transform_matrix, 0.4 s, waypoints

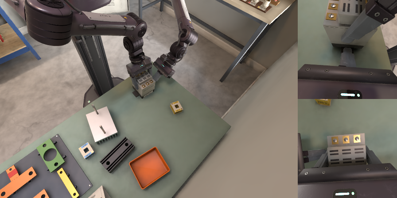R 413 86 928, 39 0 -92, 3 -100 1, 80. L 408 148 881, 2 -72 -70, -100 -3 0, 0. Base. Camera 782 -180 1568, -38 32 -87, 58 81 4
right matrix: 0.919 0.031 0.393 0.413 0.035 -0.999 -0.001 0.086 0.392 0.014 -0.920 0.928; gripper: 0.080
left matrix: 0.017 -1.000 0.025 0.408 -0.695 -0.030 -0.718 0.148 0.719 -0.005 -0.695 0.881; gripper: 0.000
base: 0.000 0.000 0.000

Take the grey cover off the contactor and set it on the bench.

right matrix: 0.919 0.024 0.393 0.414 0.024 -1.000 0.007 0.088 0.393 0.003 -0.920 0.956; gripper: 0.070
left matrix: 0.012 -1.000 0.019 0.407 -0.704 -0.022 -0.710 0.147 0.710 -0.005 -0.704 0.873
base: 0.000 0.001 0.000
